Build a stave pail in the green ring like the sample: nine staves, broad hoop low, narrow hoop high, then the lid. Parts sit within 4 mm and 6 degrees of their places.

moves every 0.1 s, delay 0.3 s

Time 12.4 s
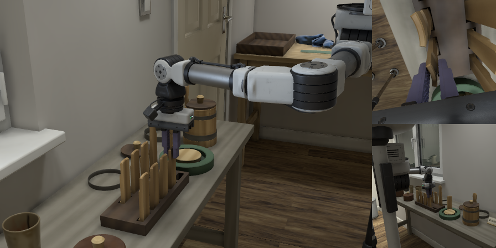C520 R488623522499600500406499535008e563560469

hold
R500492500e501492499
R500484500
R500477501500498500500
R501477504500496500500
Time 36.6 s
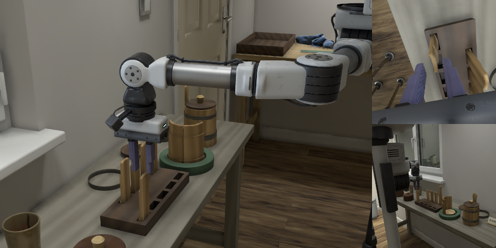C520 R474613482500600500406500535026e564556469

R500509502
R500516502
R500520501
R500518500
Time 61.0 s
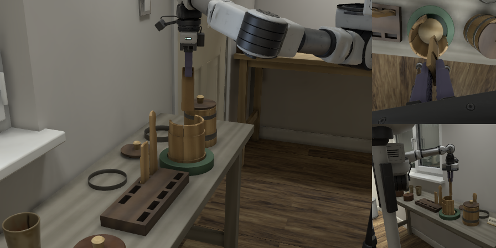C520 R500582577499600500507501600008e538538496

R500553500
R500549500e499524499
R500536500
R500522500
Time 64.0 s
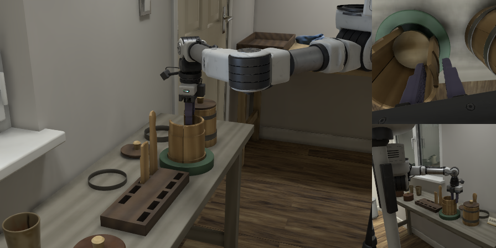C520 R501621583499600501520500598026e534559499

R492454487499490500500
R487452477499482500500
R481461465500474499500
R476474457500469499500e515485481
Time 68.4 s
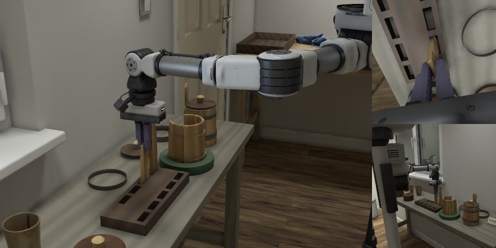C520 R470619529499600500406500534008e547556482

R500451500e501475502
R500450500e500475504
R499449500e499475506
R499449500e501475506
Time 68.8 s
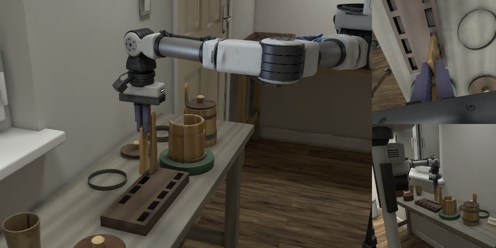C520 R470605529499600500406499534008e548548482

R499449500e499477508
R499451503500501500500e498477510
R497455507500502500500e496479513
R492465516500504500500e489482520
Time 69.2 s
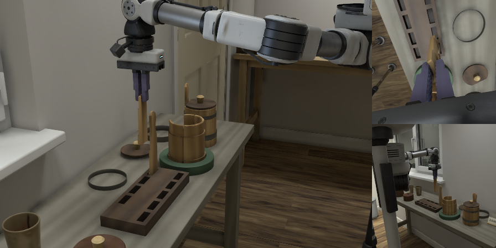C520 R470583529499600500406499534008e548538484

R487476528500507500500e483488527
R485489539499511500500e479495531
R487501545499513500500e479500531
R492514545500514500500e482506525
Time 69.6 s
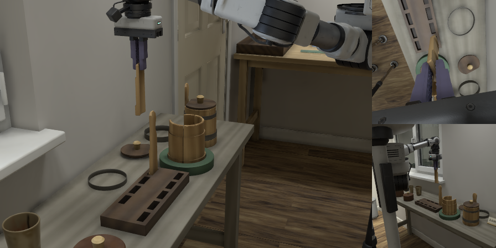C520 R469564532499600500407499537008e545529490

R497525544501514501500e486512517
R504536541501514501500e489519509
R511545539500514500500e491522505
R518549536500514500500e493524501
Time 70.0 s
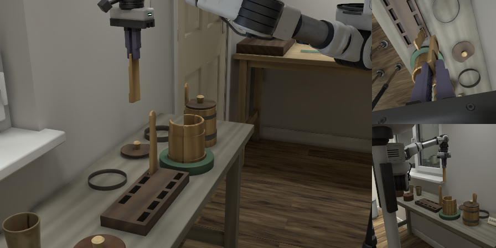C520 R463564550500600499415500553008e537528502

R524550534500514500500e496524498
R532551530501513500500e498523495
R537550527501513500500
R540546523501513500500
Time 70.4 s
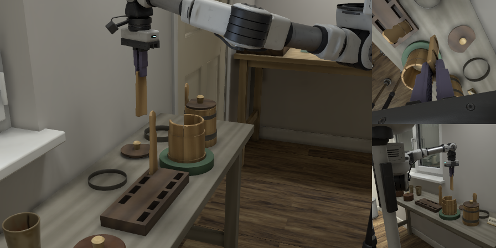C520 R467582567499600499428500570008e532537505

R539540520500512499500
R531529513500508499500e501513496
R520518507500505500500e501505498
R510508503
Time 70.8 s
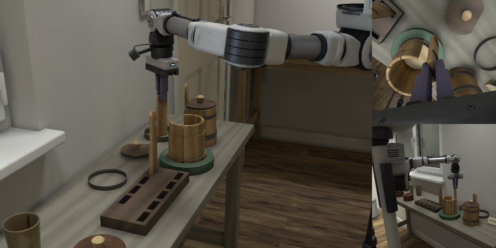C520 R482603579498600500443499582008e532547503

hold
hold
hold
R501500499
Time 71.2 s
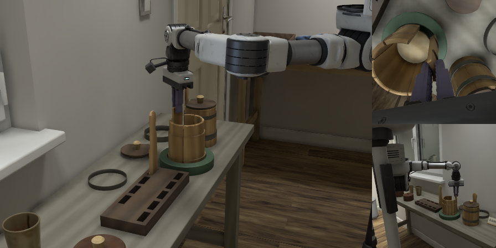C520 R492612582499600500451499587008e533551502

R502501499500501499500
R502502498
R502503499
R501505499
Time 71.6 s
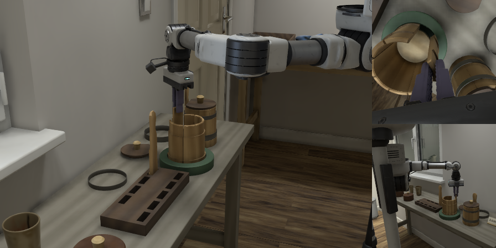C520 R492612582499600500451499587008e533551501

R500506500
R500509500
R500510500
R500510500
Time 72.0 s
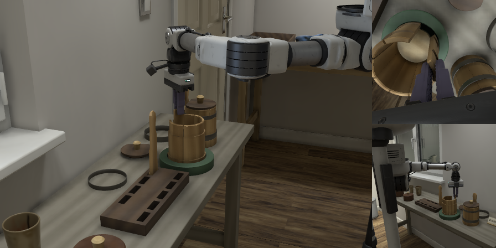C520 R492614582500600500451500587008e533552501

R500508500500500500518
hold
hold
hold
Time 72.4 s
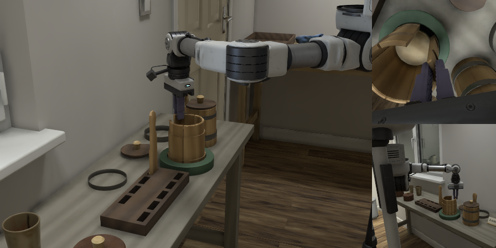C520 R492618582500600500451500587008e533554501

hold
hold
hold
hold
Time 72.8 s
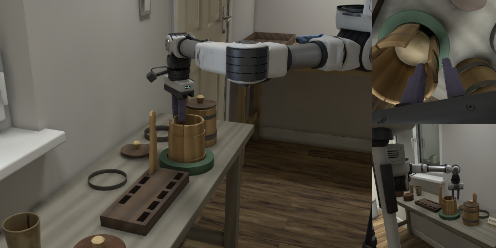C520 R492618582500600500451500587026e533555501

R500494500
R500485500
R499471498e501485499
R498461495500498500500e503477497
R494456486500493500500
R489459475500487500500
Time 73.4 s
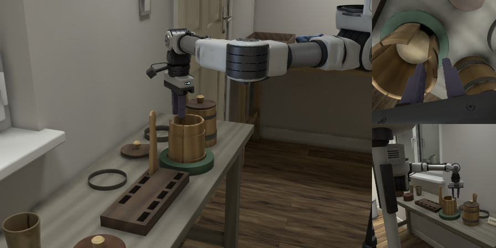C520 R492614582500600500451500587026e533554501

R483470463500481500500
R479483455500477499500e515490480
R478493451500475499500e516494479
R478498451500475500500e515497481
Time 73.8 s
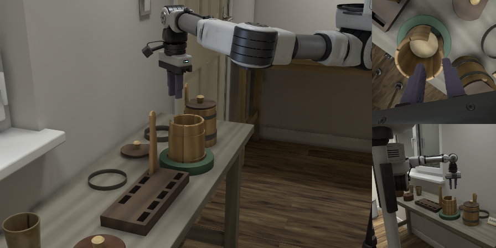C520 R489596574499600500440499580026e535545498

R479501453499476500500e512500485
R481501458499479500500e510501488
R487504470500485500500e507500492
R492506481500490500500
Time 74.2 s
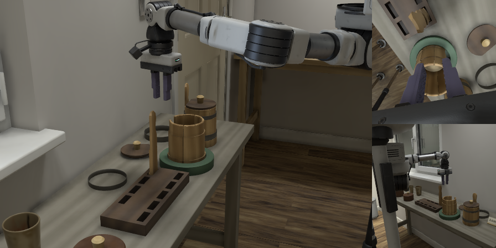C520 R480593554500600501416500554026e542542489

R496504491
hold
R500501500
hold
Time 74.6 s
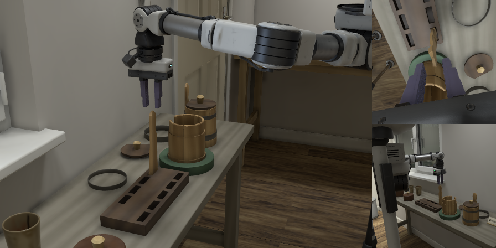C520 R475595542500600500406500535026e545543485

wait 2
R501504501
R501509501500499500500
R501516501
R500521501
R500518501500500501500
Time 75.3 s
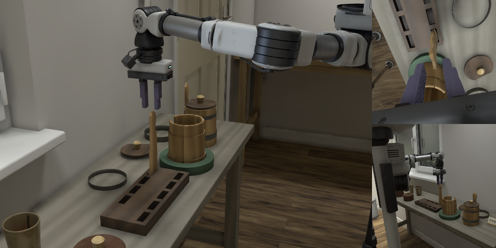C520 R475596542500600500406500535026e545543485

R500512500
R500506499
hold
hold
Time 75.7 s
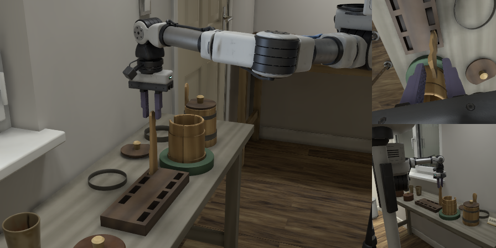C520 R475603542500600500406500535026e545547485

R500500500500500500474
hold
hold
hold
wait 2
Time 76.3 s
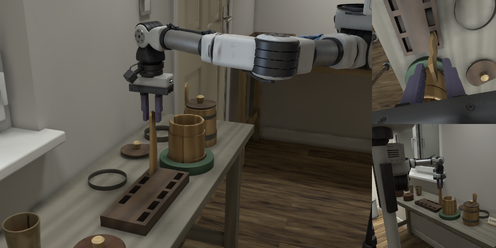C520 R475605542499600500406499534026e545548484

hold
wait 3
R500493500
R500485500e499490502
R499476502e498486504
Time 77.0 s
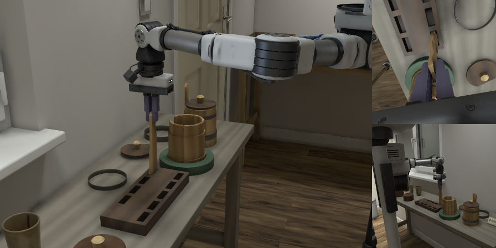C520 R475605542499600500406499534008e545548484

R497472505e496485507
R492479515e490488514
R488489526
R488496537
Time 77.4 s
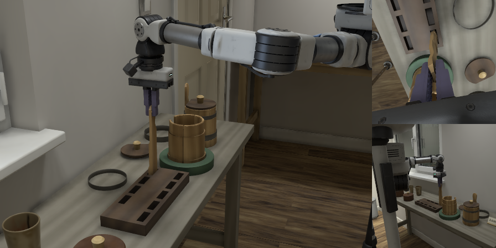C520 R475599542499600500406499534008e545545485

R492499544
R503500545500501500500e484498525
R514500542e490497517
R525500536e496497508
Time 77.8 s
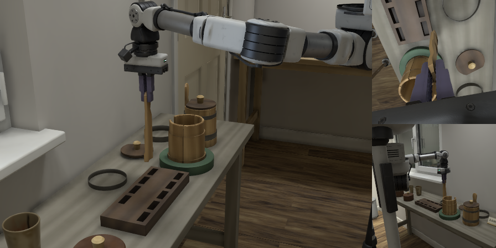C520 R471593552500600500406500534008e539542493

R530503530e499500502
R527507521e501502498
R520510512e500503499
R510508505
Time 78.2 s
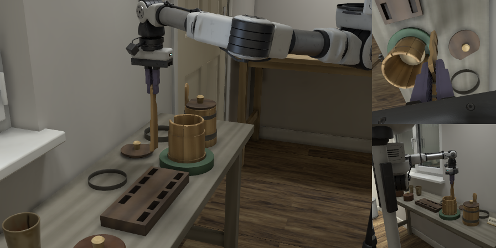C520 R476593570499600500406499535008e534541501

hold
hold
hold
R502500500
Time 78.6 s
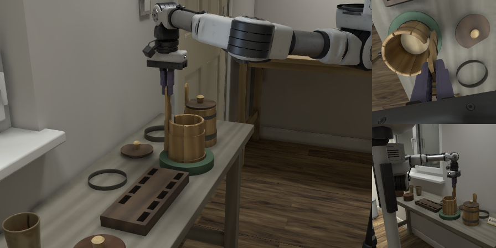C520 R484596576499600500406499535008e534542501

R503501499500501500500
R504501498
R505502498
R505502498
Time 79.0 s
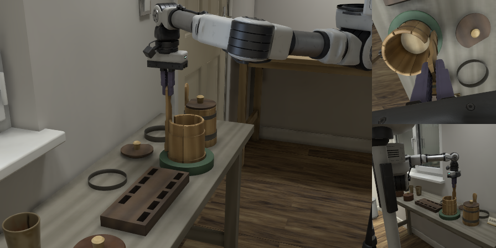C520 R485596577500600500406500535008e534542501

R504503499
R502504499
R501507500
R500509500
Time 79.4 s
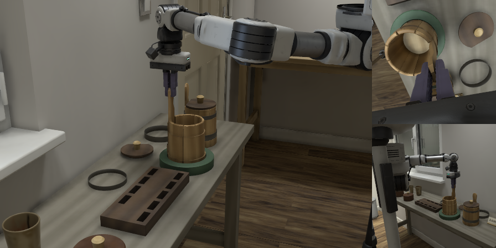C520 R487597576499600500407499536008e535543499

R500511500
R500509500
R500507500500501500518
R500504500
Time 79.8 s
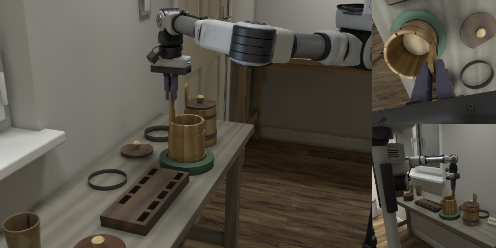C520 R487601576500600500407500536008e535544499

R500502501500500500500
hold
hold
hold
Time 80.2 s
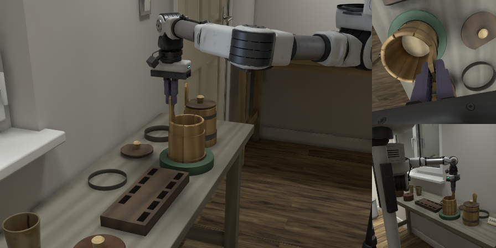C520 R487603576500600500407500537008e535546499

hold
hold
hold
R500494499
R500487500e501492500
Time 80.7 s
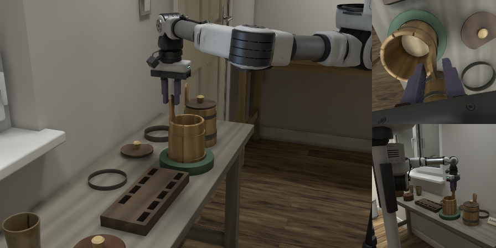C520 R487603576500600500407500536026e535546499

R500477500e502486500
R499471502500502500500e501484503
R498473509500507500500e497487509
R495481518500513500500e492492517
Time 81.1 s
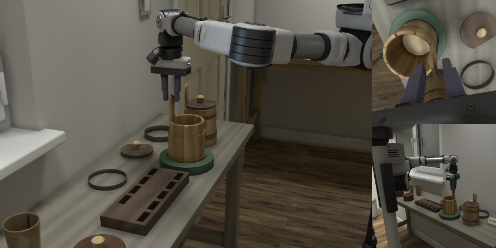C520 R487600576500600500407500536026e535545499

R492493528500521500500e487499525
R490505536500527500500e484506531
R490519541500531500500e482513536
R489530543500533500500e483518538
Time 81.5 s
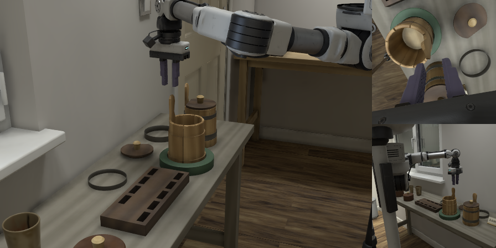C520 R486590581500600500413499549026e533539503

R489541543500533500500e485523539
R489548542500532501500e487526540
R490551537501528501500e490529536
R492550530501523501500e494527530
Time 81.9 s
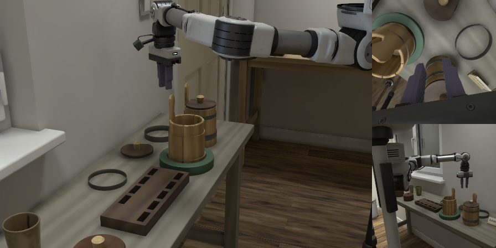C520 R481599598501600500444500583026e526544518

R495551519500515501500e497527522
R498550511500508501500e499527514
R499546504e501521505
R500541501501501500500
